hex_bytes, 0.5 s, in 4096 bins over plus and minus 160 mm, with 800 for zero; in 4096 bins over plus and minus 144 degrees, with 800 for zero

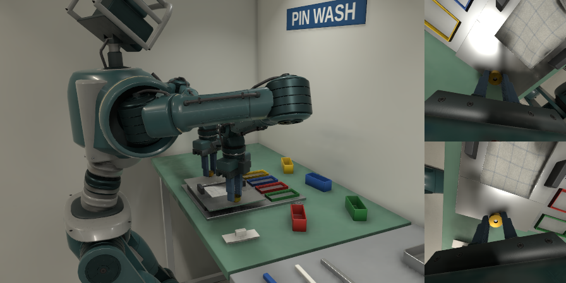R 49 432 955, 0 100 2, 62 -1 78, 27. L -25 433 1162, 1 100 -1, -67 0 -74, 27. Base. Camera 484, -1 27 96, 100 4 0

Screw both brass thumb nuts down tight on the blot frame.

7FC8048027FC804B68FEF80D8018037FD804B69FF5800800800
